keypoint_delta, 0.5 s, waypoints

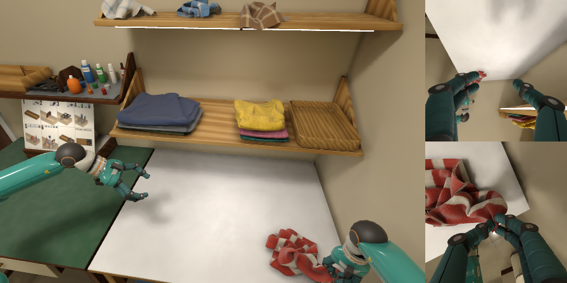R 369 717 276, 5 100 2, 82 -3 -57, 0, tips 0 -10 145, 12 5 147, -12 4 146. L -238 556 496, 68 72 16, -4 -18 98, 58, tips 0 38 145, 12 -37 146, -12 -38 146. Base. Camera 1601, -1 60 80, 100 1 0

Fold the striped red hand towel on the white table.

R484425503505498521506499524t500527484i500478487m500479488 L500500500500500504500501496t500500500i500500500m500500500
